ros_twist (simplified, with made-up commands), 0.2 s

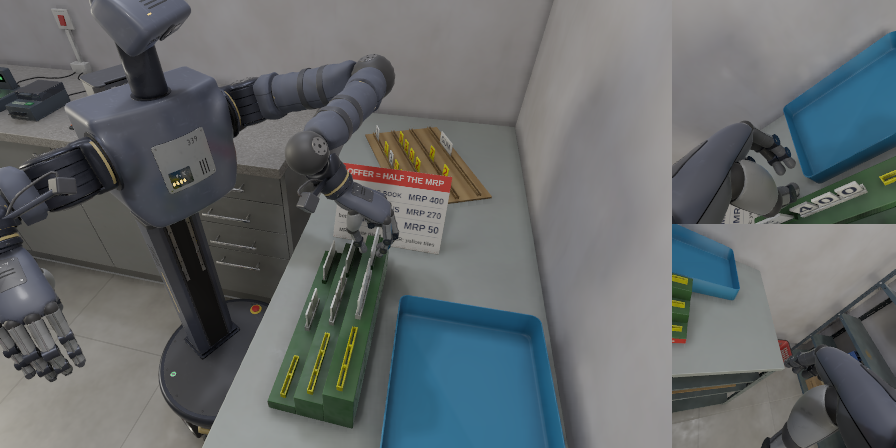R 369 -361 1154, 0 0 -100, 98 -17 0, 96, tips 15 -12 123, 21 106 124, 4 106 125, -13 107 122, -28 104 102. L 560 105 1104, 6 3 -100, -83 -55 -7, 16, tips 15 -31 125, 24 -62 126, 7 -62 125, -10 -40 66, -22 -40 59. Base. Camera 884 -344 1641, -51 55 -66, 74 67 -1

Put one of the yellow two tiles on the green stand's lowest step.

right_twist: {linear: {x: 0.000, y: 0.000, z: 0.000}, angular: {x: 0.00, y: 0.00, z: 0.00}}
right_gripper: {position: 0.096}
right_thumb: {thumb_x: 0.000, thumb_y: 0.000, thumb_z: 0.000}
right_index: {index_x: 0.000, index_y: 0.000, index_z: 0.000}
right_middle: {middle_x: 0.000, middle_y: 0.000, middle_z: 0.000}
right_ring: {ring_x: 0.000, ring_y: 0.000, ring_z: 0.000}
right_little: {little_x: 0.000, little_y: 0.000, little_z: 0.000}
left_twist: {linear: {x: -0.059, y: 0.229, z: 0.024}, angular: {x: 0.00, y: 0.02, z: 0.11}}
left_gripper: {position: 0.016}
left_thumb: {thumb_x: 0.000, thumb_y: 0.000, thumb_z: 0.000}
left_index: {index_x: 0.000, index_y: 0.000, index_z: 0.000}
left_middle: {middle_x: 0.000, middle_y: 0.000, middle_z: 0.000}
left_ring: {ring_x: 0.000, ring_y: 0.000, ring_z: 0.000}
left_little: {little_x: 0.000, little_y: 0.000, little_z: 0.000}
cmd_vel: {linear: {x: 0.000, y: 0.000}, angular: {z: 0.00}}
